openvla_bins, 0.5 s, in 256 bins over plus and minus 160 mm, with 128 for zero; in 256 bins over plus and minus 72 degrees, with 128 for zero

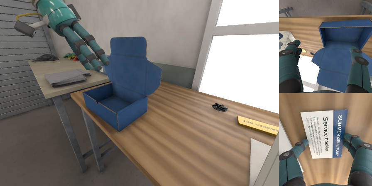R 613 179 225, 0 90 44, 70 -32 64, 95, tips 0 -55 145, 12 56 146, -12 56 147. L -132 -81 297, 43 78 46, -60 -14 79, 126, tips 0 75 145, 12 -73 146, -12 -73 146. Base. Head -1 26. Camera 274, 0 -90 -44

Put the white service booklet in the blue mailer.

128 128 128 128 128 128 188 128 125 128 128 130 128 128 129 128 128 128 128 128 128 128 255 128 128 128 128 128 128 128 128 128 68 66 128 128 128
